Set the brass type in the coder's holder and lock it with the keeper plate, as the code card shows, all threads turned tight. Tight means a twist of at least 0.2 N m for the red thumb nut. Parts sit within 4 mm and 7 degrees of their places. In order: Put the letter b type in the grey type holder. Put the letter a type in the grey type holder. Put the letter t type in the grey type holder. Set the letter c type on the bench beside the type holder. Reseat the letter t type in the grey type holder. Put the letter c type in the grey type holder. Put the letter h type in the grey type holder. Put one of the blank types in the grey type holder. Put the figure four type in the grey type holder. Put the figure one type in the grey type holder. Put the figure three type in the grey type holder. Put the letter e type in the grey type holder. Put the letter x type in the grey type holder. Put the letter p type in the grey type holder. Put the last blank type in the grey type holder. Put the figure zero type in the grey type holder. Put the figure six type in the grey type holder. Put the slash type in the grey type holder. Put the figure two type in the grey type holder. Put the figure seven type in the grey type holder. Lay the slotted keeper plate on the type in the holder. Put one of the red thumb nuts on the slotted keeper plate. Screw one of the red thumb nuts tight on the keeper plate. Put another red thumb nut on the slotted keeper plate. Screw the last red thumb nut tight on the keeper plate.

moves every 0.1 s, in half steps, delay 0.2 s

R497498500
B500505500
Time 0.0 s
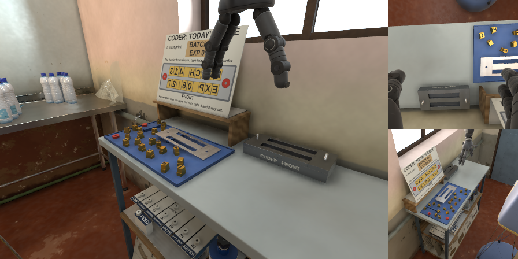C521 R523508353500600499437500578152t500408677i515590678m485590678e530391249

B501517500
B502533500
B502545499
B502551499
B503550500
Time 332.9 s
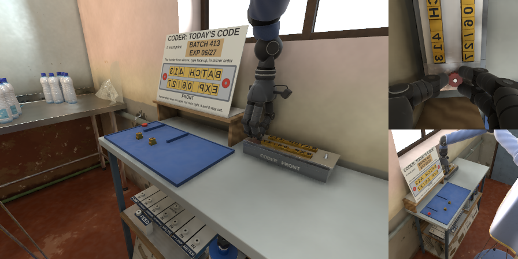C521 R552561401500600500416500445014t500482676i515517677m485518677e530439300

R498502499499558502500
R497502500500524500500
hold
hold
Rt500509497i500493498m500491498
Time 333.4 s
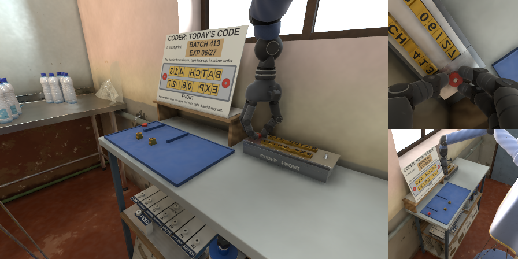C521 R552561400500600500400500493014t500482676i515517677m485519677e531444298

Rt500503499i500498499m500497499
R497500500500496500500t500499500i500501500m500501500
R496492502500464500500t500498500i500502500m500502500
R496486502500428500500t500497500i500502500m500502500e495478506
R496486502500410500500e493470513
R496488502500406500500m500501500e493474513
R494494501500406500500i500501500e495480511
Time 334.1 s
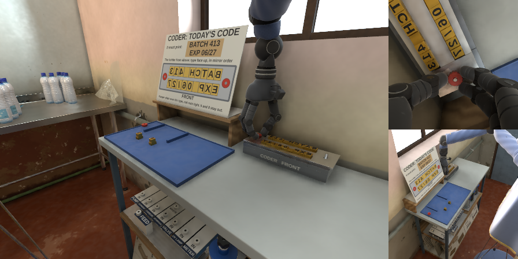C521 R552561400500600500403500475018t500480676i515520677m485520678e530441299

R496498499500406497500t500498501i500502501
R496506502501406498500t500502500i500499500m500498500
R496512502500412500500t500502501i500498501
R497508500500444500500t500504500i500496500m500496500e497494515
Rt500499500i500496500m500496500e499498509
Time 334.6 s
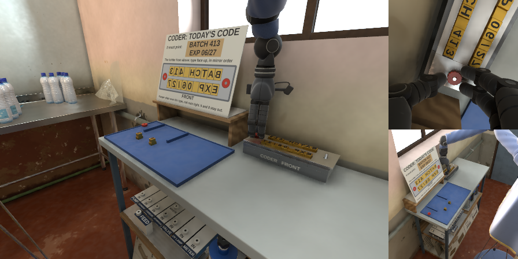C521 R551560401500600500464500407021t500478676i515521678m485521678e529434301

Rt500498500i500495500m500501500
R497502498500500500500t500503499i500499499m500499499
R497502500t500510497i500496498m500496498
Rt500515495i500493497m500491497
Rt500515495i500491497m500489497
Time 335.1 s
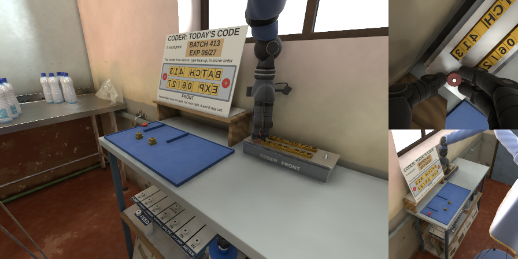C521 R551561401500600500489500401018t500478676i515517678m485519678e528432302

R497502498500508500500i500490497
R497502498500540500500
R498502499500576500500
R500502497500594500500e509534491
R498502499500596500500
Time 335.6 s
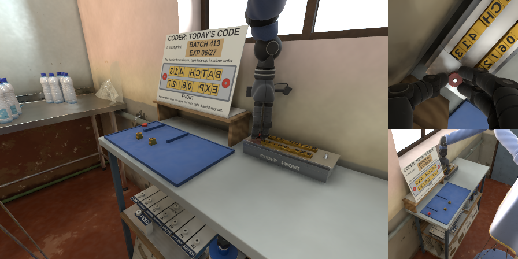C521 R551561401500600500478500402014t500481676i515517677m485518677e528433302

R497502498499596502500
R497502498499598502500e506532495
R497502498500598500500
R497502498500592500500t500510496i500493497m500492497
R497502498500560500500t500503499i500498499m500497499
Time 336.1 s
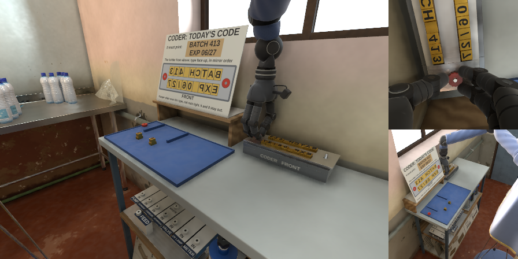C521 R552561400500600500412500452014t500481676i515517677m485518678e530440299

R497500500500518500500t500499500i500501500m500501500
R496494502500466500500t500498500i500502500m500502500
R496486502500428500500t500497500i500503500m500503500e496480509
R496486502500410500500e493470513
R496488502500406500500
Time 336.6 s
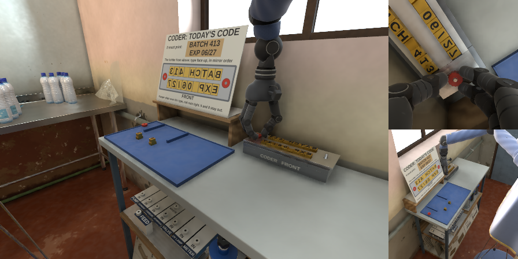C521 R552561400500600500402500482017t500480676i515519678m485520678e531443298

R496496499500406500500t500499500i500501500
R497498500498406499500t500501500i500499500m500498500
R496506502500406497500t500503500e493480520
R494512501501412498500t500502500i500498500m500497500
R496508499500444500500t500504500i500496500m500496500
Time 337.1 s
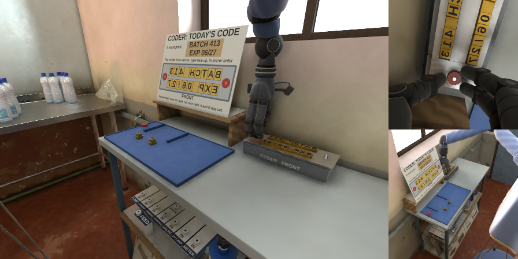C521 R552559401500600500448500414021t500478676i515521678m485522678e529436300

Rt500499500m500501500
Ri500496500
R497502500500500500500t500504498i500498499m500497499
R497502500t500510497i500495498m500492498
R497502500500508500500t500515495i500492497m500488497
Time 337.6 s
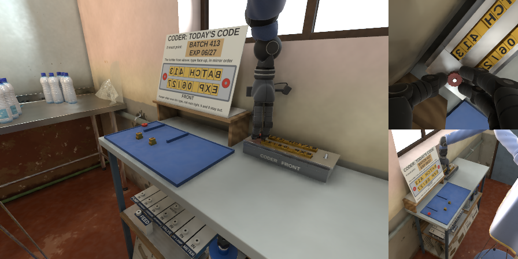C521 R551561401500600500488500401018t500479676i515518678m485520678e528433302

R497502500500540500500
R498502499500576500500i500492497m500489496
R498502496500594500500e509534491
R497502498500596500500
R497502498500596500500
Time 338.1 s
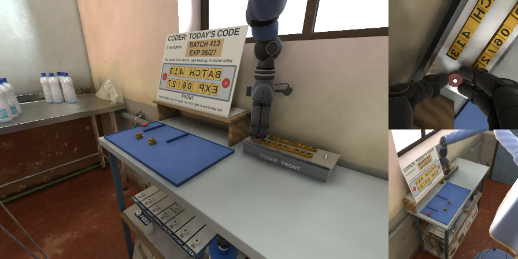C521 R551561401500600500463499407014t500482676i515517677m485518677e529435301

R497502498500598500500
R497502498500598500500e506532495
R497502498502592501500t500509496i500494498m500492497
R497502500499560502500t500503499i500498499m500497499
R497500500499518502500t500499500i500501500m500501500
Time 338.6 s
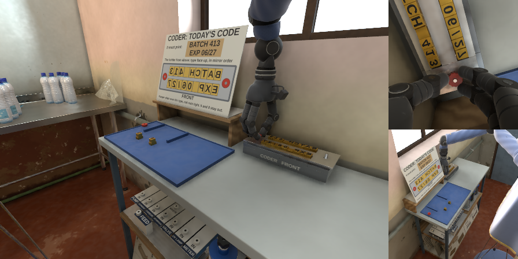C521 R552561400500600500405500468014t500482676i515517677m485518677e531442298

R496492502500466500500t500498500i500502500m500502500
R496486502500428500500t500497500i500502500m500502500e495476506
R496486502500410500500e493470513
R496490502498406499500m500501500
R494494501498406499500t500499500i500501500
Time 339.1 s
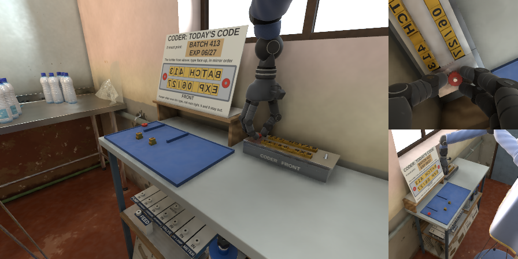C521 R552560400500600500406500467018t500479676i515519677m485521678e530442298

R496498502501406498500t500501501i500500501m500498501
R496504502501406498500t500502500i500499500m500498500e495482511
R496512499500412500500t500501501i500498501
R496508499500444500500t500504500i500496500m500495500
Rt500499500i500500501m500501500
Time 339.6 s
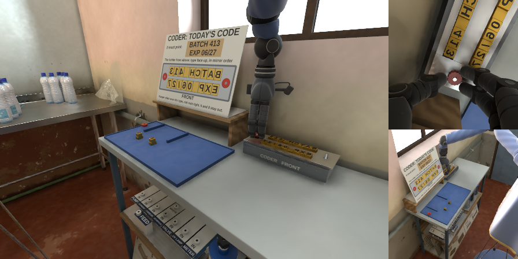C521 R551560401500600500464500407019t500479676i515520678m485520678e529435301

Rt500504498i500497499m500497499
R498504499500500500500t500510496i500494497m500494497
Rt500515494i500491496m500491496
R497502500500508500500
R498500499500540500500t500512495i500491497m500492497
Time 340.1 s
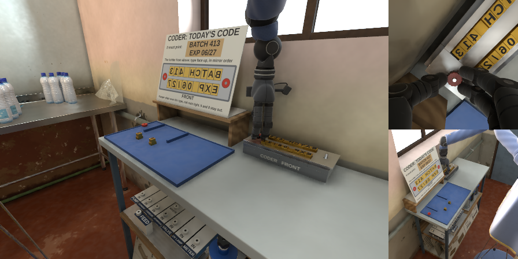C521 R551561401500600500489500401016t500480676i515518677m485518677e528433302

R500500497500574500500
R500500497500594500500e508534496
R500500497500598500500
R500500497500598500500e507534493
R500500497500598503500
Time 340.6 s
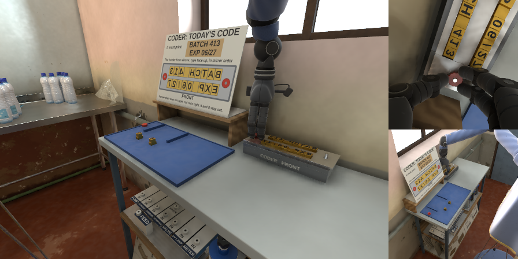C521 R551561401500600500447500415014t500481675i515517677m485518677e529437300

R498500496500598503500e506532495
R498500496500590500500
R497500498500558500500
R497500500500524500500
R497500500
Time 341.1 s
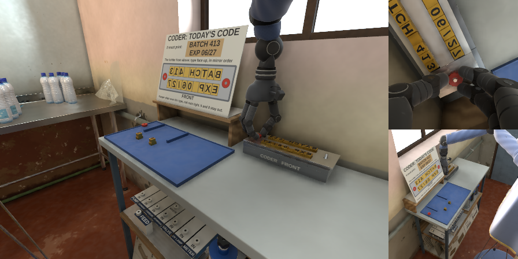C521 R552561400500600500403500477014t500481675i515517677m485518677e531444298

hold
Rt500509497i500494498m500493498
Rt500503499i500498499m500498499
R497498500500494500500t500499500i500501500m500501500
R497492500500462500500t500498500i500502500m500502500
R497484500500428500500e495476506
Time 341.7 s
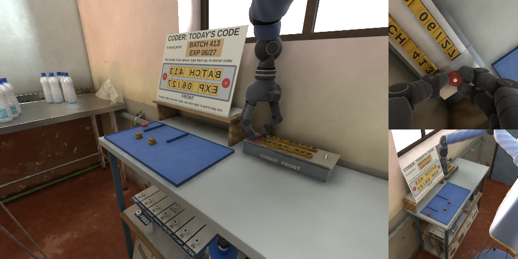C521 R552561400500600500400500493015t500481675i515518677m485518677e531445298

R496484502500410500500e493470513
R496490502500406500500e493474513
R494496501498406499500t500498500i500501500m500501500
R497498500500406497500t500500501i500500501m500500501
R496504502501406498500t500501500m500499500
